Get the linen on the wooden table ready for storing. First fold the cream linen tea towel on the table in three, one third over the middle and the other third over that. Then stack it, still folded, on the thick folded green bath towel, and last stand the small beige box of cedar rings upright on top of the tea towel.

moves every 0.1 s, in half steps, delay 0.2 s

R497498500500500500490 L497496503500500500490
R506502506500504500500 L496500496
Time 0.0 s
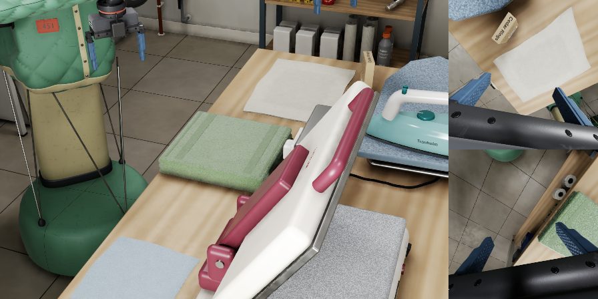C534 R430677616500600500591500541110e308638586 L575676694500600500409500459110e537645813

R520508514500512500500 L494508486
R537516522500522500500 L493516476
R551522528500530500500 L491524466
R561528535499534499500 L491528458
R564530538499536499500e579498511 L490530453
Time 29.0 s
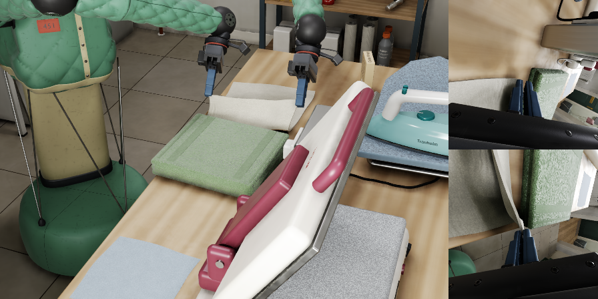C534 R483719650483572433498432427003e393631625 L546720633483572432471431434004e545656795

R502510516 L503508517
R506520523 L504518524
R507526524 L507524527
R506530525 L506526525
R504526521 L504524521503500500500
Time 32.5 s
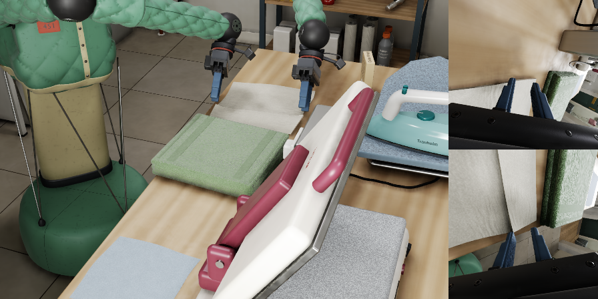C534 R487728661482572433497432427028e401637630 L550728645483573433471432433028e544668805

R512486539517526483500 L509484542523476503500
R512486537520530483500 L510486541524474504500
R512486539520530483500 L507488541526474505500
R515488542520530483500 L509490545526472505500
R516490547518528481500 L509490548526472505500
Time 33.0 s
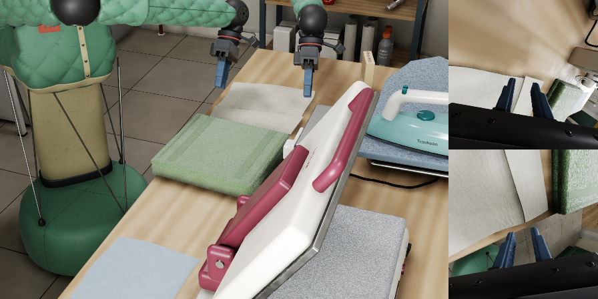C534 R491724672479583448473444422028e403641631 L553724656492583444488444418028e542677812

R517492548518528481500 L510492549526474505500
R516496547520528483500 L509494548526474505500
R515496542520530483500 L509496545527472504500
R513498538520530483500 L506496540527472504500
R513498535518528484500 L505496538524474504500
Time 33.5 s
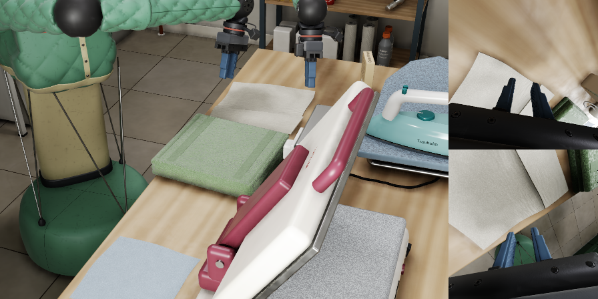C534 R496723683482593468446463425028e404647629 L556723668499593463512464408028e542679813

R513500535520528483500 L505498538524474504500
R516500538518528481500 L506500540526474505500
R514500537517528483500 L506500540526474505500
R512502534517526486500 L503500537523476503500
R510500530515522487500 L503500534520480503500
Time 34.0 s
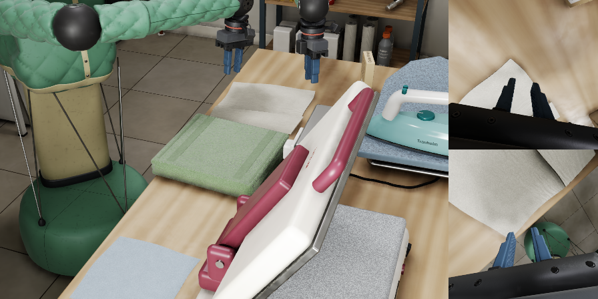C534 R500723693491599488423485437028e403655626 L559723678501599485535486408028e542675811

R509500523511516489500 L502498527514484503500
R507500518508512491500 L502498521511488503500
R503498511504508496500 L499498513507494501500
L497496506503498500500
L496496501
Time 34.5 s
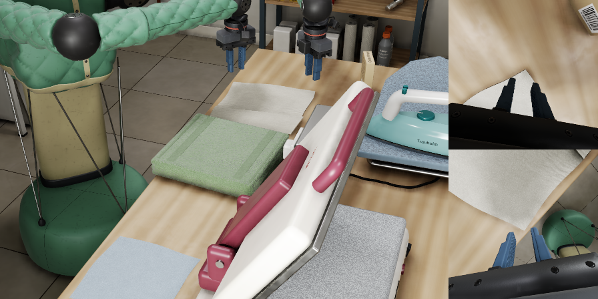C534 R503724699499600499413499450028e402660624 L560724684499600499549500413028e543673810

hold
hold
hold
R497502500501500499540 L497502500500500500540
R497508500 L497508500500500500540
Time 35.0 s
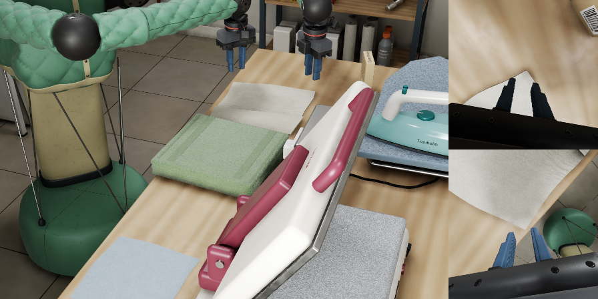C534 R503724699499600499413499450028e402660624 L560724685499600500550500413028e543672810

R497516500 L497514497500500500540
R496522501 L497520497500500500539
R494528500 L497526497
R496532499 L496530496501502499500
R497530500 L496530499e505490483
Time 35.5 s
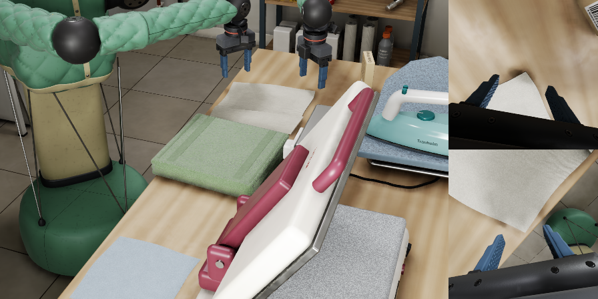C534 R503728699500600500413500450068e402662623 L560729684499600500550500413084e543671809

R497526500 L496526499e504496487
R496522501 L497524503e503496491
R497518503 L499514501e503486489
R499510501 L497508500
R497506500501500499500 L497504500
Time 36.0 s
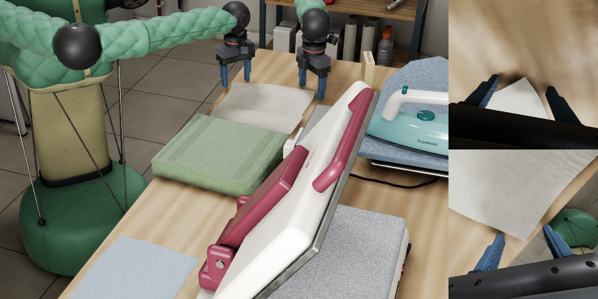C534 R503736699500600500413500451068e402666623 L560736683500600501549501413084e543671808

L497502503
R497500500
hold
hold
R499500501500500500460 L497500503500500500460
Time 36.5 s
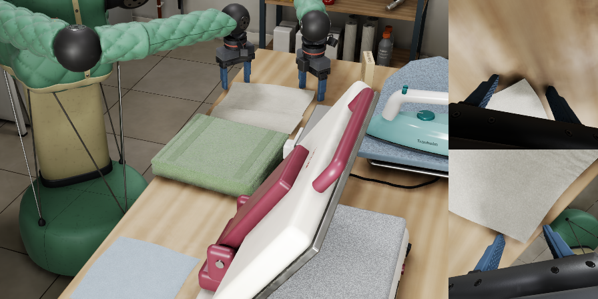C534 R503737699500600500413500450068e402667623 L560738683500600500549500413085e543671808

R497500500500500500460 L497500503500500500460
R497500500500500500460 L497500503500500500460
hold
R499500501500500500490 L497500503500500500460
R499500501500500500490 L499500501500500500490
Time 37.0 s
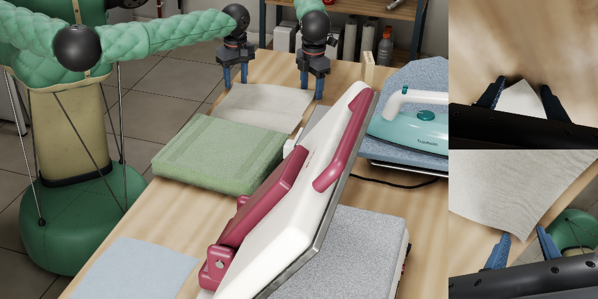C534 R503737698500600500413500450036e402667623 L559738683500600500549500413052e543671808

R499500501500500500490 L499500501500498500490
R499500501500500500490 L499500501500498500490
R499500501500500500490 L499500501500500500490
R499500501500500500490 L497500503500500500490
R499500501500500500490 L497500503500500500493
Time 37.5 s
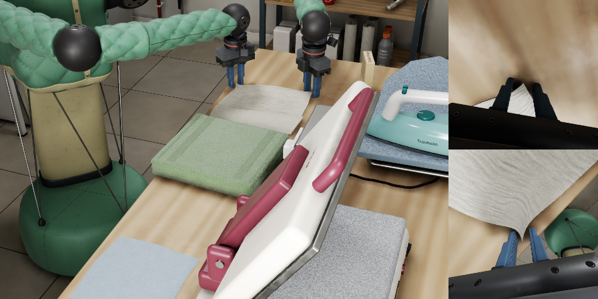C534 R503737698500600500413500451026e402667623 L560738683500600500550500413024e543671808

R497500500500500500494 L497500503500500500490
R497500500500500500494 L497500503500500500490
R499500501500500500492 L496500501500500500490
R497500503500500500495 L499500501500500500494
L497500500500500500486
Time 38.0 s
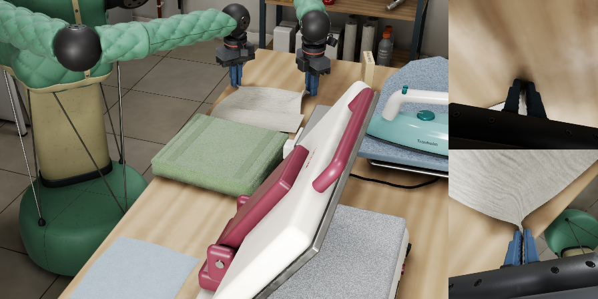C534 R503737698500600500413500451005e402667623 L559738683500600500550500413014e543671808

hold
hold
hold
hold
L496494501500500500540
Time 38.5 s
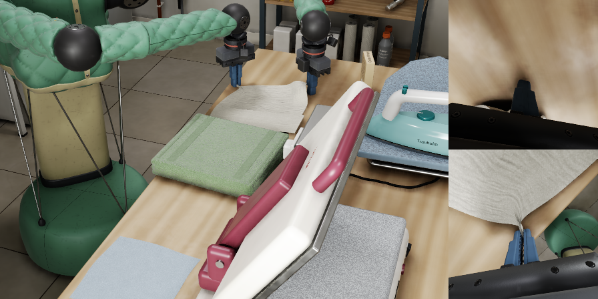C534 R503737698500600500413500451004e402667623 L560738683500600500550500413000e543671808

L496490501500500500540
L499490501500500500540
L499492501500500500540
L497494503500502500540
L496496501500502500540
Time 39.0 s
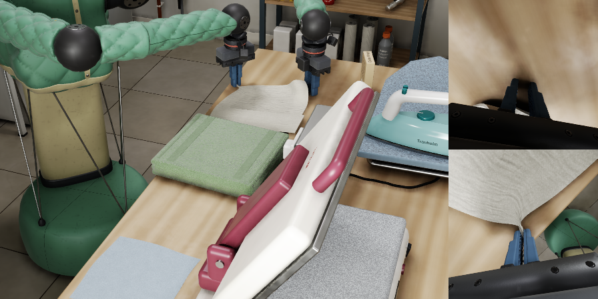C534 R503737698500600500413500451004e402667623 L560737683500600500550500413030e543671808

L499496501500500500533
L499496501
hold
hold
L493496501500496500508
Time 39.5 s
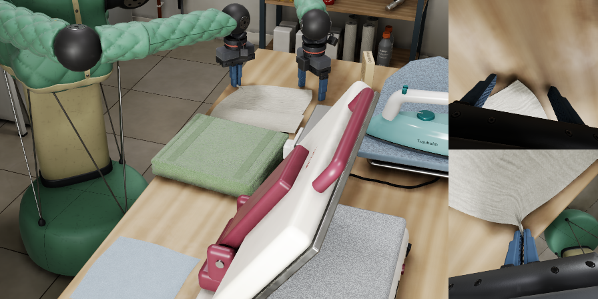C534 R503737698500600500413500451004e402667623 L560737683500600500549500413092e543671808

L487496502500492500500
L482494502499488499500
L482494502499486499500
L484498502500488500500
L487502502500492500500
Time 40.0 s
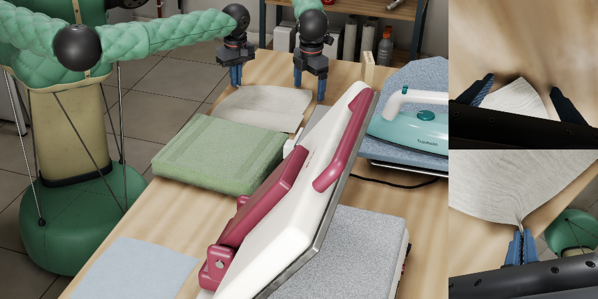C534 R503737698500600500413500451004e402667623 L557737683500600500555500416100e543672808

L492504500
L496504501
hold
hold
L497500503500500500460
